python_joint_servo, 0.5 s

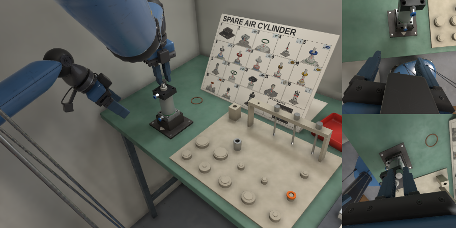R joints -41 40 46 0 -86 151, 517 160 973, 0 0 -100, 94 -34 0, 21. L joints 11 -29 121 18 -67 -37, 354 205 954, 46 -20 -86, -39 -92 0, 80. Torso joints 845. Base. Camera -8 -416 1431, 53 58 -61, 64 -75 -15
right.servo_j([-0.709, 0.703, 0.795, 0.003, -1.497, 2.628])
right.gripper.move(0.021)
left.servo_j([0.193, -0.510, 2.112, 0.312, -1.171, -0.651])
left.gripper.move(0.080)
torso.move(0.845)
base.move(0.000, 0.000, 0.000)

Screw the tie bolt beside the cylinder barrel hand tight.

right.servo_j([-0.709, 0.695, 0.850, 0.003, -1.545, 1.820])
